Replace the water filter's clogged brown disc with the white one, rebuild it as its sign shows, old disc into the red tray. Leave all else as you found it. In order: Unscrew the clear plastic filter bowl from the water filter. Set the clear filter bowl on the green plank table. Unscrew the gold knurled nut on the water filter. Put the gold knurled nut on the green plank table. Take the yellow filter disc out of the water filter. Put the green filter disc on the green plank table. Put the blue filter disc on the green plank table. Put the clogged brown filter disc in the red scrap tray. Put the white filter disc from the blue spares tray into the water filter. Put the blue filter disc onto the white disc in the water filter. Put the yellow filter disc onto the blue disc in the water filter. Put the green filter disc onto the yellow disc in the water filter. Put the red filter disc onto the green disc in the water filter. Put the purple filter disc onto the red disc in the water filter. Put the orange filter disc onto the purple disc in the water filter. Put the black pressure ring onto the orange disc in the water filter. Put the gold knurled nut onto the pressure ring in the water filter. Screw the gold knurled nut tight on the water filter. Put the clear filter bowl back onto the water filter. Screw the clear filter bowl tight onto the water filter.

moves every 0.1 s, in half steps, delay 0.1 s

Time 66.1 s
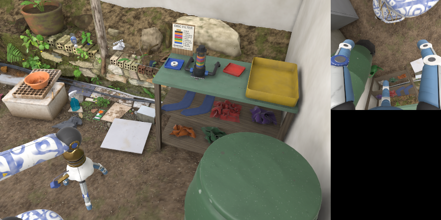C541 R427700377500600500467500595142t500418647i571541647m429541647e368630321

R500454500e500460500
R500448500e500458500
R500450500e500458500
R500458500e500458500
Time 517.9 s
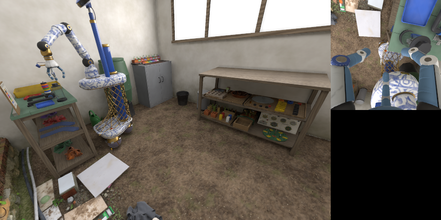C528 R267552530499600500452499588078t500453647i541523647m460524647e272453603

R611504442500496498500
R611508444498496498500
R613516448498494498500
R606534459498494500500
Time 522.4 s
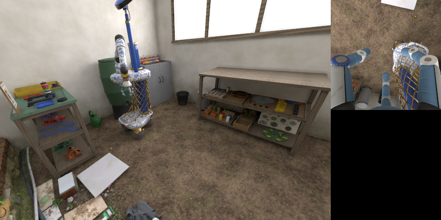C528 R401614567500600500444500583078t500453647i541523647m460524647e391484613

hold
hold
hold
R500502500
R500508500e500508500
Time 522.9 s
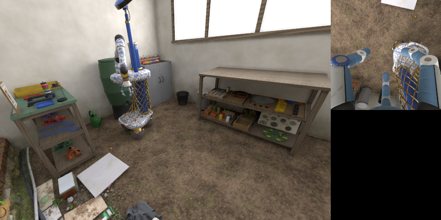C528 R401614567500600500444500583078t500453647i541523647m460524647e391484612

R500514500e500514500
R500520500e500522502
R500526500e500528502
R500532500e500534500
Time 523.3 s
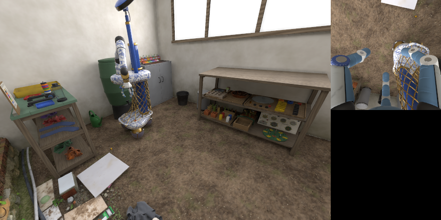C528 R401619567500600500444500583078t500453647i541523647m460524647e391489612

R500538500e500538500
R498544500e500544498
R500550500e500546496
R500550502e502546496
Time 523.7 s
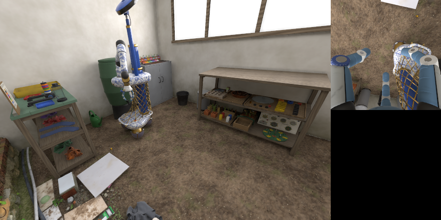C528 R401629567500600500444500583078t500453647i541523647m460524647e391499612

R500542500e500540500
R500540500e500540500
R500536500e500538502
R500540500e500540500
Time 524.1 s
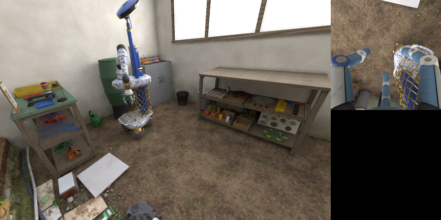C528 R401638567500600500444500583078t500453647i541523647m460524647e391508612

R500538500e500540500
R500540500e500540500
R500538500e500540502
R498540500e500542500
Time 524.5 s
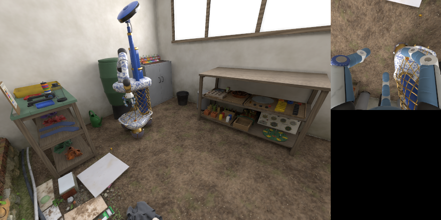C528 R401647567500600500444500583078t500453647i541523647m460524647e391517612

R498540500e500540500
R500538500e500540500
R500540500e500540500
R500542500e500542500
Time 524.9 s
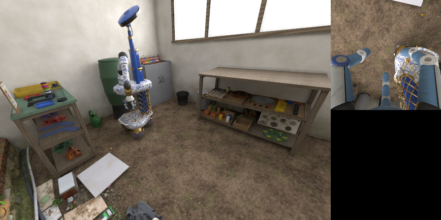C528 R401656567500600500444500583078t500453647i541523647m460524647e391525612

R500540500e500540500
R500538500e500538500
R500538500e500538500
R500538500e500538500
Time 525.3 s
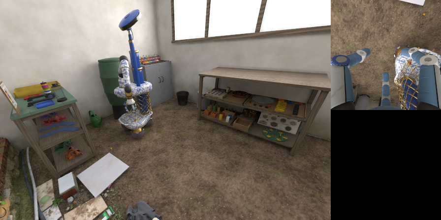C528 R401665567500600500444500583078t500453647i541523647m460524647e391534612

R500536502e498536502
R500538502e500538500
R500538500e500538500
R500536498e500538500
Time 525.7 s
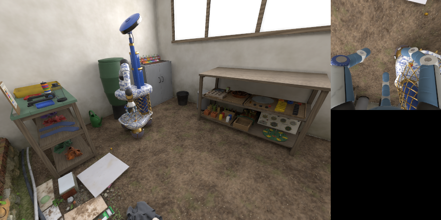C528 R401673567500600500444500583078t500453647i541523647m460524647e391543612

R500536500e500538502
R500540500e500540500
R500540500e500540500
R500540500e500540500
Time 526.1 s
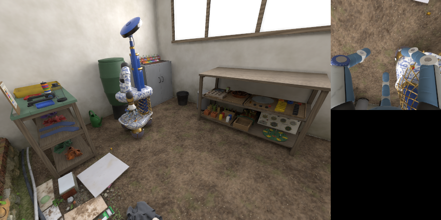C528 R401682567500600500444500583078t500453647i541523647m460524647e391551612

R500538500e500540500
R498540500e500540500
R498540500e500540500
R500538502e500540500
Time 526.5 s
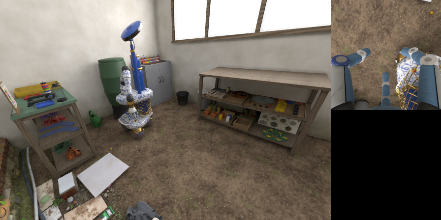C528 R401691567500600500444500583078t500453647i541523647m460524647e391560612

R500538500e500538502
R500540500e500540500
R500540500e500540500
R500538500e500540500
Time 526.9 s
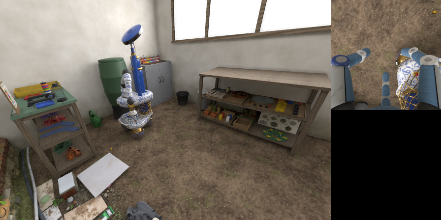C528 R401699567500600500444500583078t500453647i541523647m460524647e391569612

R500538500e500540500
R500540500e500540500
R500540500e500540500
R500536500e498538502
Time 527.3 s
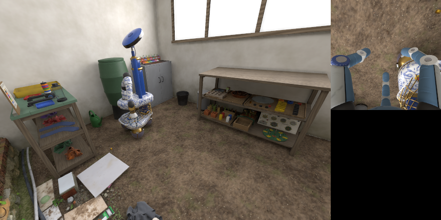C528 R401708567500600500444500583078t500453647i541523647m460524647e391577612

R500532500e498536504
R500524500e498528504
R500518502e498520502
R500512502e500512500
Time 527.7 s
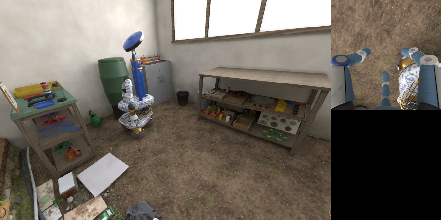C528 R401713567500600500444500583078t500453647i541523647m460524647e390584613

R500506500
hold
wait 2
R500504500
R500516500e500518500
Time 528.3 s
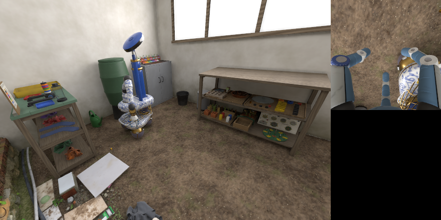C528 R401714567500600500444500583078t500453647i541523647m460524647e391584612

R500532500e500534502
R500540500e500542502
R500536500e500538500
R500526500e500526500
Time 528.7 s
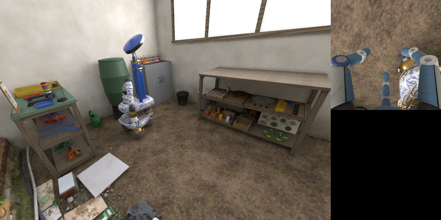C528 R401721567500600500444500583078t500453647i541523647m460524647e391592613

hold
hold
hold
hold
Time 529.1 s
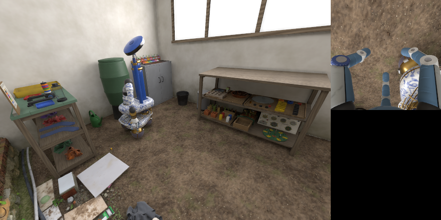C528 R401723567500600500444500583078t500453647i541523647m460524647e391594613

R476516502500488500500t500502500i498499500m501499500
R450534505500474500500t500507500i493497500m506496500
R426548508500462500500t500512500i489494500m510494500
R408558510500452500500t500508500i493496500m507496500
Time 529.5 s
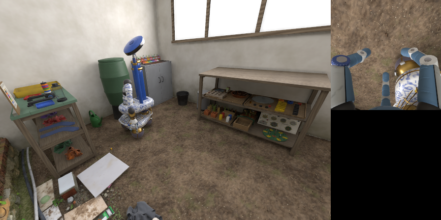C528 R394728568500600500434500575071t500457647i537522647m462522647e384596608

R400564508500448500500t500511498i486492497m514492497
R401564510500448500500t500502500i498499500m502499500
R401564510500448500500t500506499i493496498m507496498
R399564511500448500500t500499501i503501501m498501501
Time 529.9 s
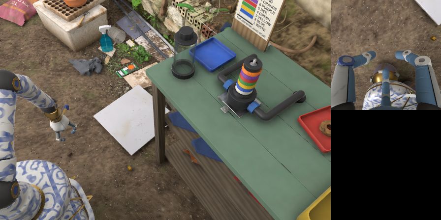C555 R371806422500600500581500441049t500467646i527516646m472516646e372669393

R599564475500446500500
R597564475500446500500i503502501
R598566473500448500500
R596564473500448500500
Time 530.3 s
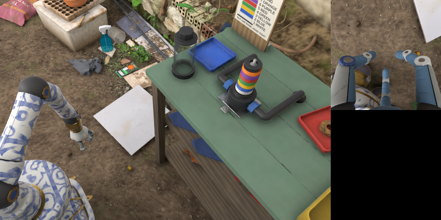C555 R392821416500600500598500478051t500466647i529517646m471517646e392681394

R598564473500448500500
R596564473502448499500
R598566473501446498500
R596562473499448498500
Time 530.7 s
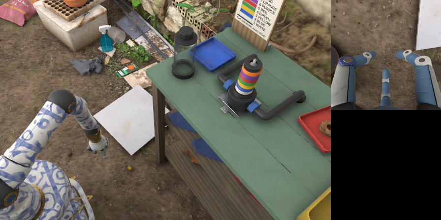C555 R414835410499600500598501518051t500466647i529517647m471517646e412695388

R596562473500448500500e586572445
R594562474500450500500
R579552478502458499500
R558538484502470499500
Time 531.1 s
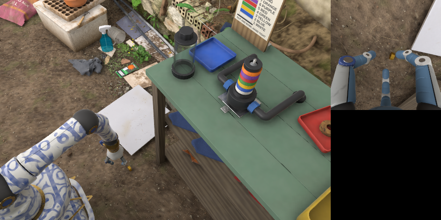C555 R434849405499600499585501553051t500466647i529517647m471517646e428711376

R533520491501484498500
R512506497499494498500
hold
hold
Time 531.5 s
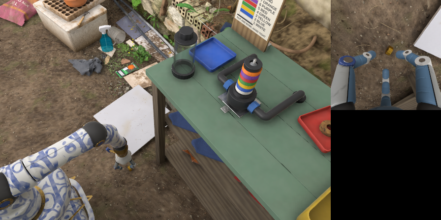C555 R440853403500600500578500562051t500466647i529517647m471517646e431715373

hold
hold
hold
R499500502
hold
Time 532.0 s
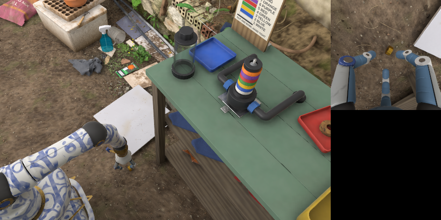C555 R440853403500600500578500562051t500466647i529517647m471517646e430715373

hold
hold
R515516508500506500500
R527534515500510500500e509556479
R525546514500510500500
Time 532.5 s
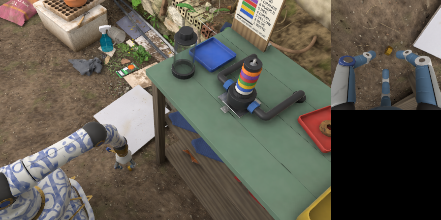C555 R442855405500600499580500560051t500466647i529517647m471517646e431721371

R520548511502506499500
R510546506
R504540501
R505530503
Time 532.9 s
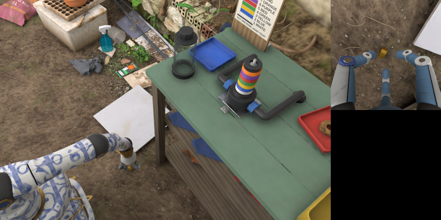C555 R445865407500600500582500557051t500466647i529517647m471517646e429733368

R508522506
R510512507
R513504509
R516498512
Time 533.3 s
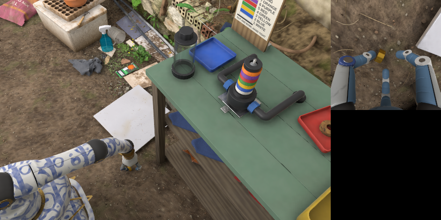C555 R447869408500600500582500557052t500466647i529517647m471517646e428739367

R515498510
R515490508
R510478507
R501462502
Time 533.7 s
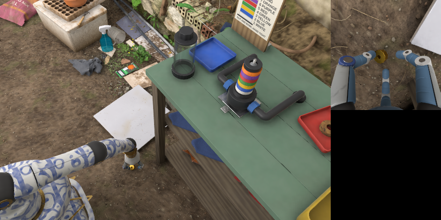C555 R450868410500600500582500557052t500466647i529517647m471517646e428739367

R493448496
R487444491
R485450490
R490472493
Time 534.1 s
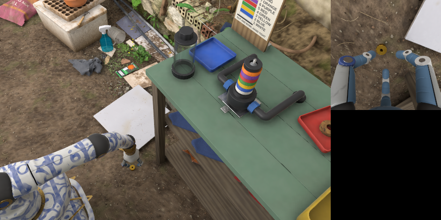C555 R449857409501600501582499557052t500466647i529517647m471517646e432723369

R497490497
hold
hold
R498522499
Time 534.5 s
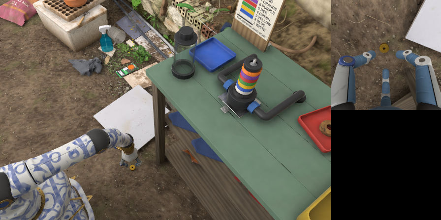C555 R448855408500600500582500557052t500466647i529517647m471517646e432722369

R495546497500496500500
R495558495500494500500
R496558495500494500500
R497548497
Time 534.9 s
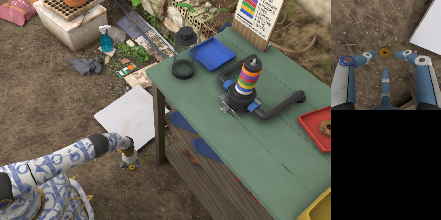C555 R447864408500600500581500559052t500466647i529517647m471517646e429734368

R500536500
R500528500
R500522500
R501512502
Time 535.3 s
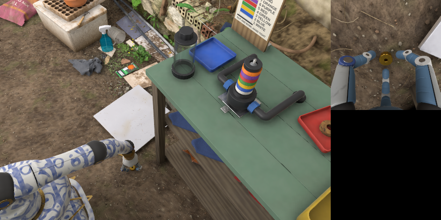C555 R447872407500600500580500560052t500466647i529517647m471517646e426742366

hold
hold
hold
R498500499t500506500i495497500m504498500
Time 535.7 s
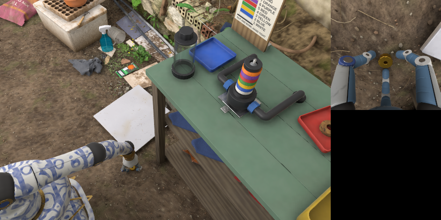C555 R447873407500600500580500560052t500466647i529517647m471517646e425743366

R498498499t500512500i490494500m509495500
Rt500512500i490494500m510494500
Rt500512500i490494500m510494500
Rt500505500i495497500m504498500
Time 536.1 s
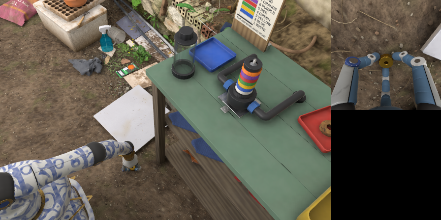C555 R446873407500600500580500560030t500478647i520512647m479512647e426743366

Rt500501500i499499500m501500500
R500498500t500508496i490494495m511494495
R500486500t500517491i480489488m521488488
R499470498
R496452493t500515493m519489490e528438505
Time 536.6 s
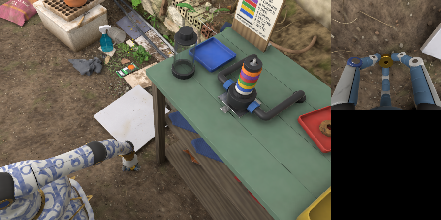C555 R446871407500600500580500560026t500480646i518511646m481511646e428738367

R494438485t500515493i480489489m520488489
R492430477t500517492i478487487m523487487
R489428474t500519490i476486485m525485485
R489432474t500520490i475485484m526485484
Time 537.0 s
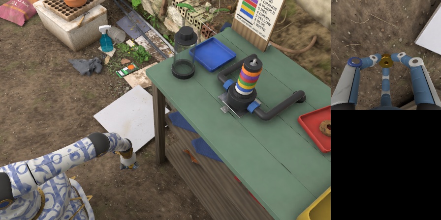C555 R445857404500600501580499560026t500481646i518511646m481511646e433719369

R492440477
R494464487
hold
hold
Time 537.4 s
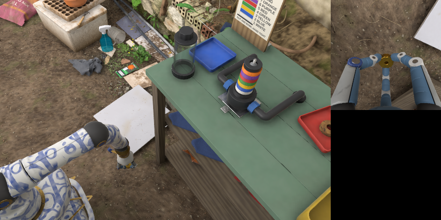C555 R443847400500600500580500560026t500481646i518511646m481511646e434709370

hold
hold
R502478491500498500500
R501452483500494500500
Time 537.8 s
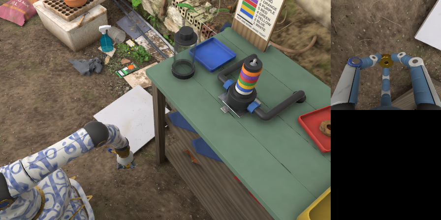C555 R443846399500600500580500560026t500481646i518510646m481511646e434707370

R503430474500490500500
R503416468498486501500
R503408466498486501500
R502406464500486500500
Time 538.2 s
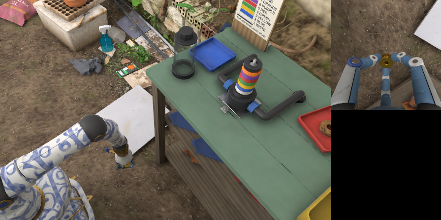C555 R444829393500600500574500567026t500481646i518510646m481511646e435689366

R504404463501486502500e508412446
R504404463499486502500e509418435
R504406463498486501500e503422435
R505406465498486501500
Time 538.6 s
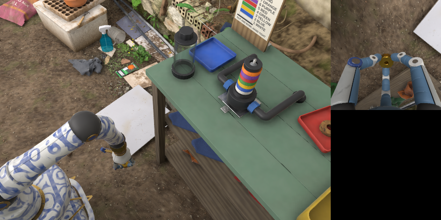C555 R445808385501600501566499575026t500481646i518510646m481511646e435670354

R507406465498486501500
R507406465499486502500
R507406467499486502500
R509406466499484502500
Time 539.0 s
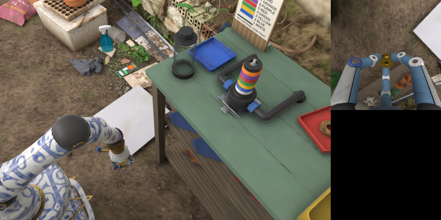C555 R446788378500600500558500581026t500481646i518510646m481511646e432654339

R509404466498484501500i474486484m525484484
R512404468500484500500e465448427
R512406470501484502500e463454427
R514406469499484502500e458458437
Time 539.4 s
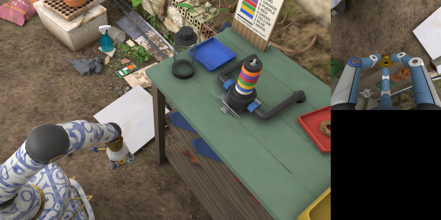C555 R449767370500600500548499588025t500481646i518511646m480511646e424642323

R515406471499482502500e452460447
R515404471501482502500e449462452
R517404470500482500500e447466459
R517404470498484501500
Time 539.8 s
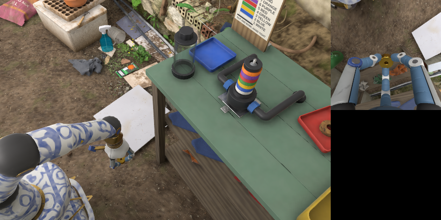C555 R452746364501600500535500594025t500481646i518511646m480511646e412634312

R517406470499484502500
R515406471501482502500
R517404470501482502500m527485483
R515408473500484500500
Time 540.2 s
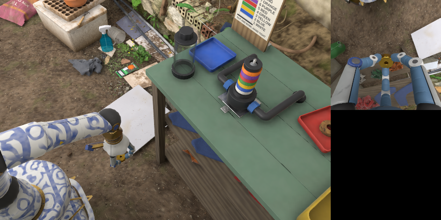C555 R455726357500600500523500597025t500481646i518511646m480511646e400628309

R514424477500486500500e469488492
R510442483498490501500
R506468492501494502500
R502488499
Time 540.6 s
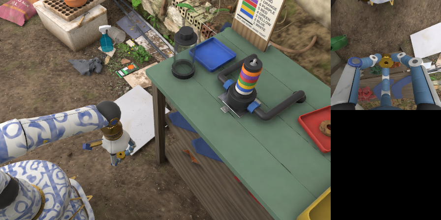C555 R457713354500600500515500599025t500481646i518511646m481511646e395626308

hold
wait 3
R501500498
hold
hold
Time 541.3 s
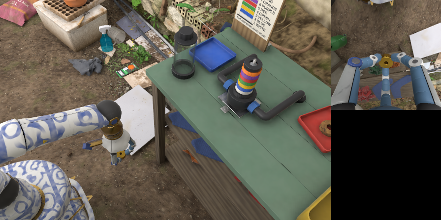C555 R458713353500600500515500599025t500481646i518511646m481511646e395626308

hold
R500498500
R500492500
R500486500e501486502
R500480500e502478499
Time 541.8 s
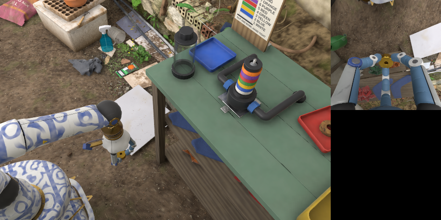C555 R458713353500600500515500599025t500481646i518511646m481511646e395625308

R500474500e502472499
R500468500e500468500
R500462500e500462500
R500456500e498460501
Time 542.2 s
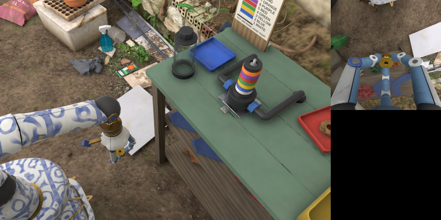C555 R458706353500600500515500599025t500481646i518511646m481511646e395618308

R500450500i476485484m527486483e497458503
R500452500e497458503
R500456500e498458501
R500456500e500458500
